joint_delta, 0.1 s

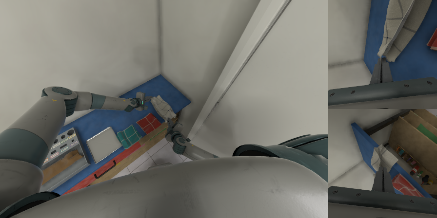R joints -8 24 -47 111 -44 -54 21, 486 -131 839, 87 2 -49, -38 67 -64, 2. L joints 69 15 -127 74 -24 -22 -139, 713 -29 842, 58 -55 -60, -56 26 -78, 2. Torso joints 896. Base. Head -12 58. Camera 122 -15 1607, 51 -11 -85, -21 -98 0

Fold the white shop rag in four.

R501501505536534468478498 L528502483527533493499498 B500500500
